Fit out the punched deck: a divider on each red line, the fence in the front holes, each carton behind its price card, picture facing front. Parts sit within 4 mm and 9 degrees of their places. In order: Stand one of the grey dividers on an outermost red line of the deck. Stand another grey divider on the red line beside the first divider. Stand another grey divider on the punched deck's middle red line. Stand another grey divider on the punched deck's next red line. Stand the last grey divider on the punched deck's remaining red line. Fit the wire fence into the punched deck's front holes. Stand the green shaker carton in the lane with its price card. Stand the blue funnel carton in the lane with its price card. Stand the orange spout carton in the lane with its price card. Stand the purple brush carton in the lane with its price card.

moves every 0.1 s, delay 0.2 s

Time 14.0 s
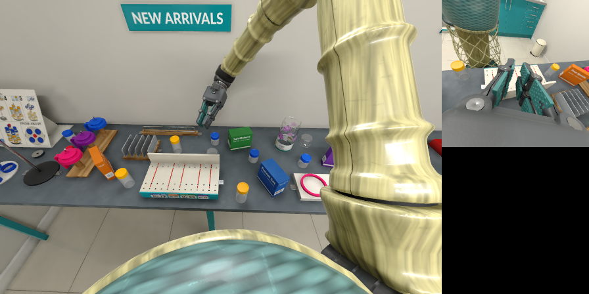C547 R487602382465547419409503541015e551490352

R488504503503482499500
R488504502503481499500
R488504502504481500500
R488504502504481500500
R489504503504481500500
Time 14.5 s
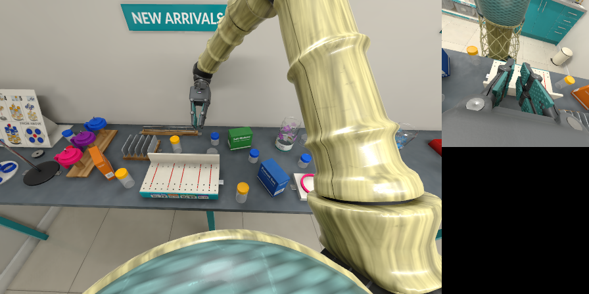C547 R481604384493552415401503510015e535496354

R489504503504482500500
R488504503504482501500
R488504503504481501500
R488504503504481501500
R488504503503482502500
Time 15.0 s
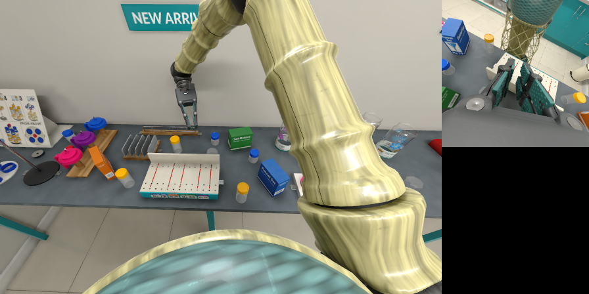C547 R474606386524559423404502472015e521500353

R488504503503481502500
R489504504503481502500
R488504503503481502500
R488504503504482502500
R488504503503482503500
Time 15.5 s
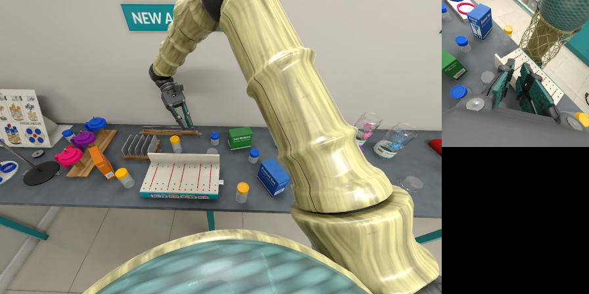C547 R468608388547564439420501440015e509502350

R488504503503481503500
R488504504503481503500
R488504504502481503500
R487504503502481503500
R488504504502482503500
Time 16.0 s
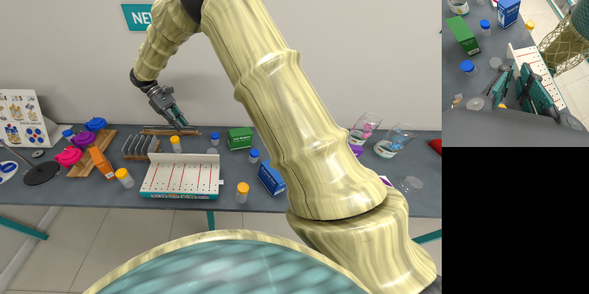C547 R461611390561570462446501416015e501502346

R488504504502482504500e495496494
R488505503501481504500e497496495
R488504503501481504500e503498501
R487504503501481504500e509500506
R488504504501482504500e506499504
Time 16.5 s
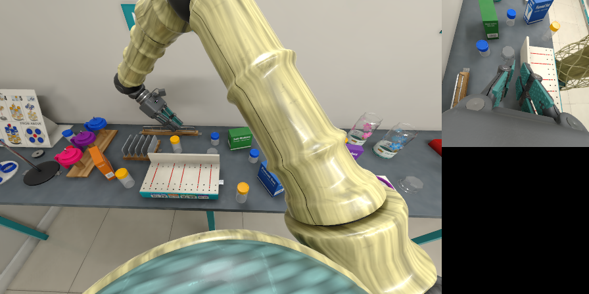C547 R455613392565574484475501403015e496500342

R488505504500482504500e501497499
R487504503500481504500e500496497
R487504503500481504500
R488504504499482504500
R488504504499481504500
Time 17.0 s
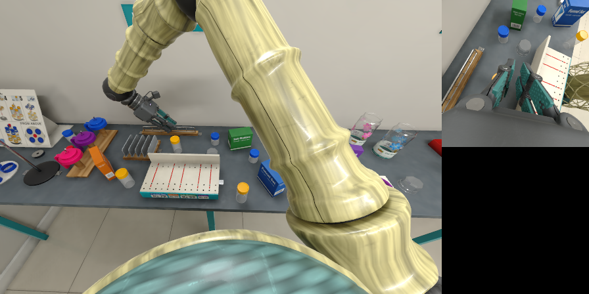C547 R448616394560579509514501401015e498499342

R487504504499481503500
R487505503499481503500
R487505503499482504500e507498503
R487505503498482504500e509499505
R488505503498481503500e508499504
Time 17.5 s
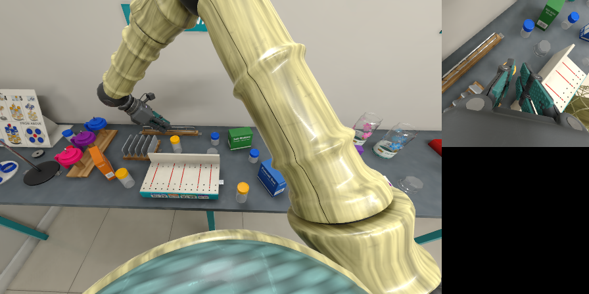C547 R441618396550583525544500410015e499497341

R487505503498481503500
R487504503497481503500
R488505503497481503500
R488506503497481502500
R487505503497482502500e511505509
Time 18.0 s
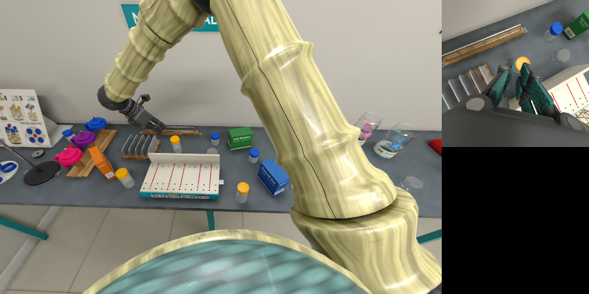C547 R434621398532587537575500434015e504497344

R487505503497482502500e512506511
R487507503497481502500e508504507
R486507503497481502500e504503505
R484508503497482501500
R482510504497482501500
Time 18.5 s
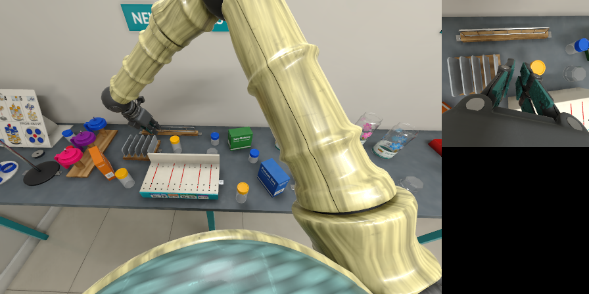C547 R426625400515590540593500464015e508499348

R480516505496482501500
R479520505497484501500
R484520503498490501500
R491517501e496515507
R497509500500499500500
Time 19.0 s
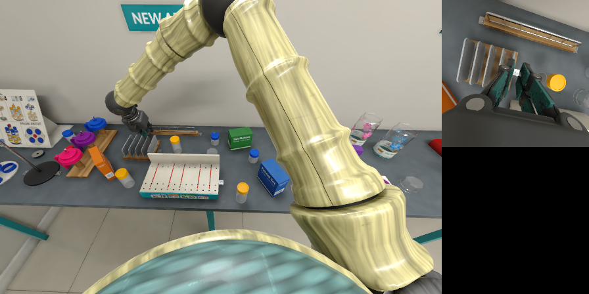C547 R417632402503593537600500493015e509507354

R500503500
hold
hold
R501505500
R502511500
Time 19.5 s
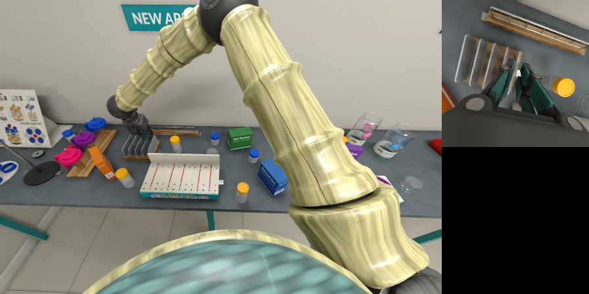C547 R415637402501593537600500497015e508511356

R501520500
R501527501500501500500
R501531501e491519505
R500530500e492519505
R500523500e493514503
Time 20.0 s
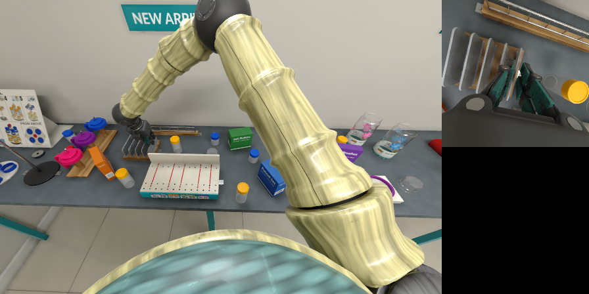C547 R416647403502593536600500496015e505515357

R500515499e495509502
R500507499
hold
hold
hold
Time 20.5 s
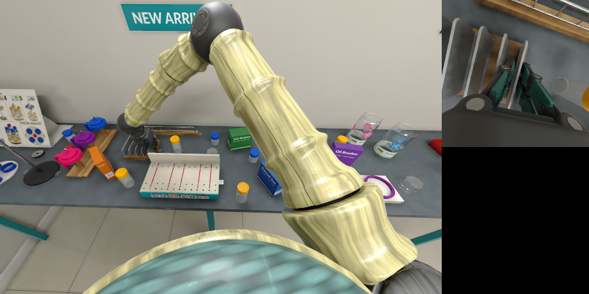C547 R415656402502593537600500496015e502522358

hold
R500499500500500500485
hold
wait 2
R500499500
R500493500
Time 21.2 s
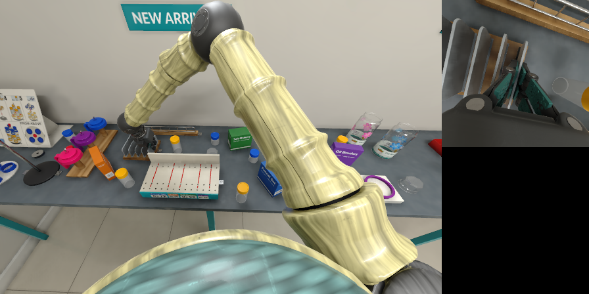C547 R416656402502593537600500496003e502522358

R500484499
R502470498
R506459495e517473494
R515455490e525466493
R525457485e529462491
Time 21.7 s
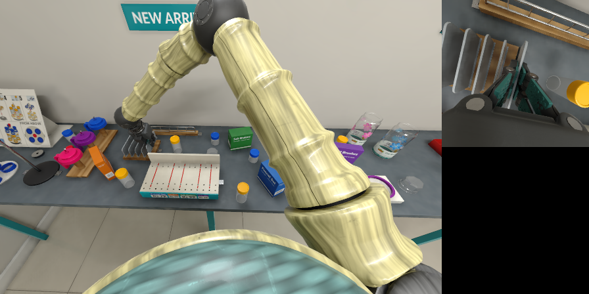C547 R416646402501593537600500496003e504517357

R534466479e532462489
R540476474e533465488
R544485472e532469488
R546489472e532471488
R547491472e531473487
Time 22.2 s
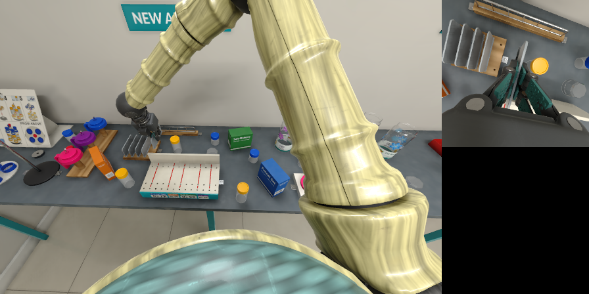C547 R433628392501593537600501496003e520497351

R547491472e532474486
R546491471e532476485
R546492471500500499500e532478485
R547495471e531480485
R547498470e530482486
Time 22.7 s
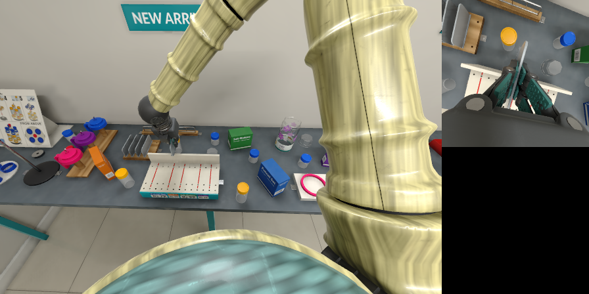C547 R458622376501593537600500496003e537482343

R547503470e527486488
R546509472e523490491
R542519474e515498499
R536529477e507508509
R526538484e497520521
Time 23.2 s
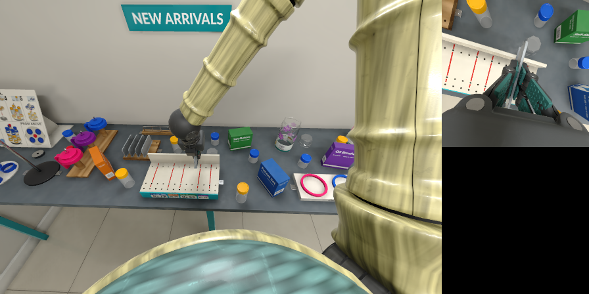C547 R483624361501593538600500497003e552473336

R515542491e490529529
R506535496
R502523498
R501509499
R500502499
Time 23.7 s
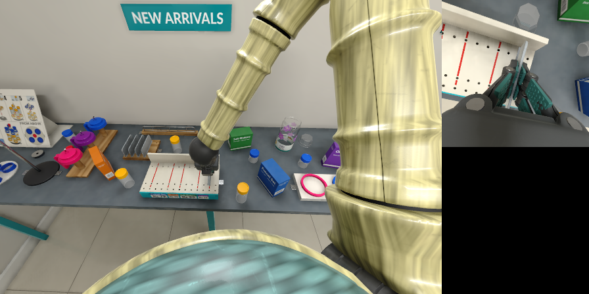C547 R493643354502593537600500496003e551484346

hold
hold
hold
R500501501499500500500
R500503502
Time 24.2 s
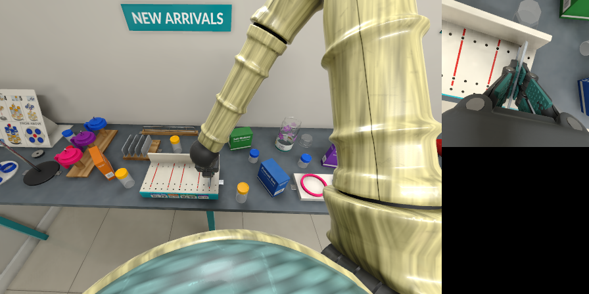C547 R493644354502593537600500496003e550486349

R500504502
R499505500
R499505500
R500505500
R500504500
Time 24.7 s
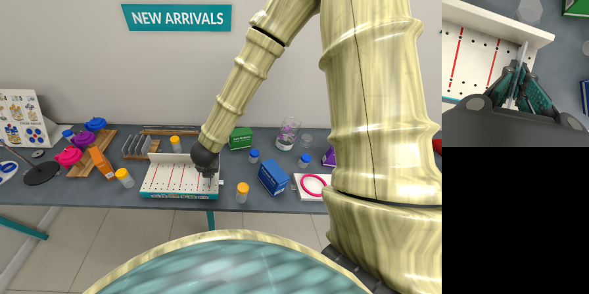C547 R493646355502593536600500496003e549487350

R500504499
hold
hold
hold
hold
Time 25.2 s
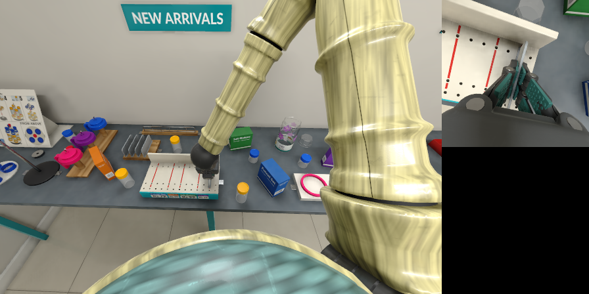C547 R493648355502593536600500496003e549489352

R499500500499500501510
R499500500499500501509
R500500500500500500500
hold
R500496500
R500489500
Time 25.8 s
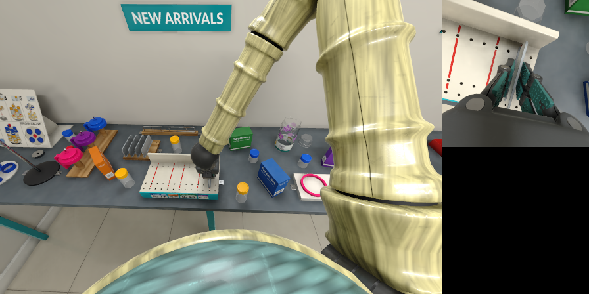C547 R493648355501593536600500496015e549489352

R500478500e509481485
R500467499e513472476
R494465502e509471473
R484471508e499479478
R471481517e487489488
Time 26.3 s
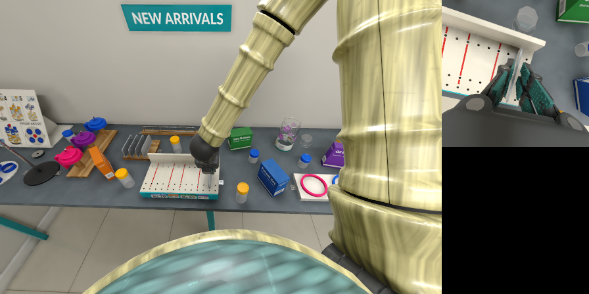C547 R493639355501593536600500496015e553482345

R459488523e477499497
R453494526e472507504
R452498526e471512509
R453500527e471516511
R452502527501499500500e471518512
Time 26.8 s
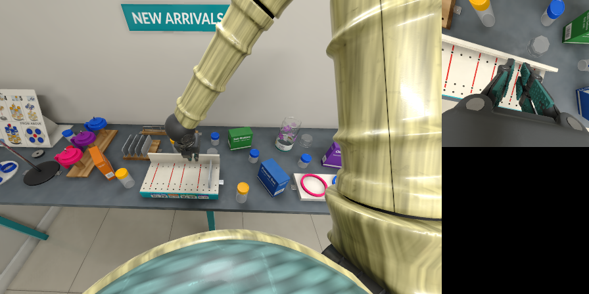C547 R473629366502593536600500496015e545477340

R452503527e471520513
R452504526e471521512
R453504527e471523512
R453505527e472525511
R453505527e471526510
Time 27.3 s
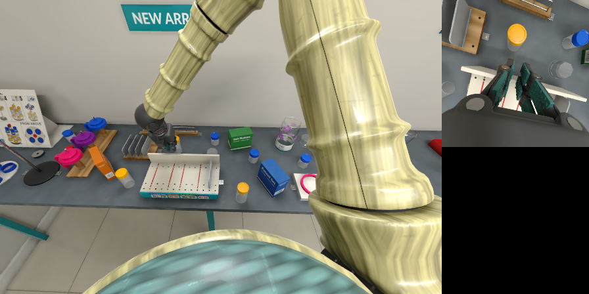C547 R447631380502593536600499497015e529487346

R453505527e471527510
R453506527e470529509
R453509526e469532508
R457515524502500500500e469535508
R464523521e470536507
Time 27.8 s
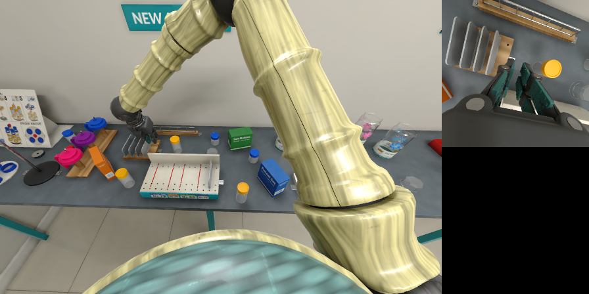C547 R421634395502593535600499497015e513502352

R475533515501500501500
R489540508
R498537503
R501527500
R500514500
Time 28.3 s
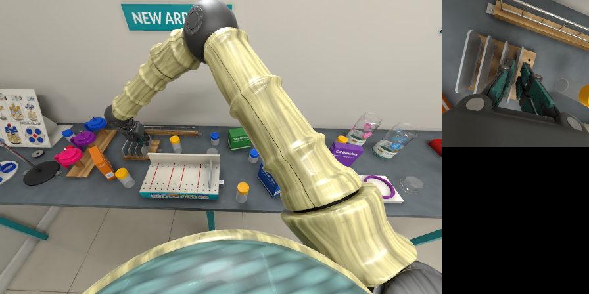C547 R407648403502593536600499496015e499521356

R501506500
R501501500
hold
hold
R500500499500500500485
Re502502502
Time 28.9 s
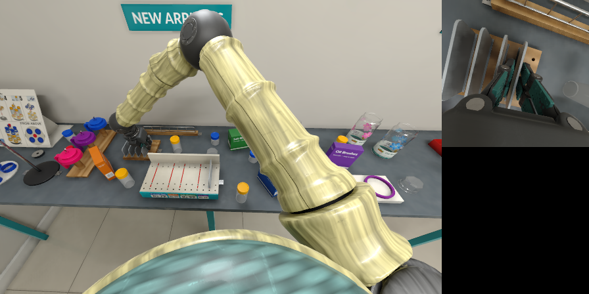C547 R407656403502593537600500497015e496525356

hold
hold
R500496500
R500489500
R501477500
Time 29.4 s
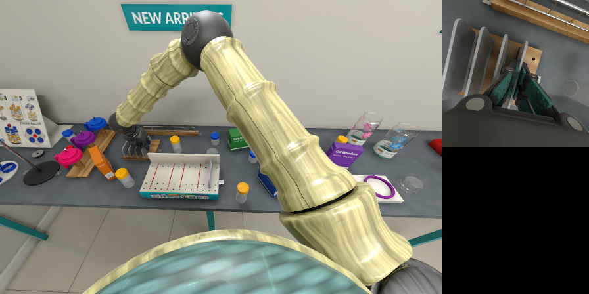C547 R407656403502593537600500497003e496525357

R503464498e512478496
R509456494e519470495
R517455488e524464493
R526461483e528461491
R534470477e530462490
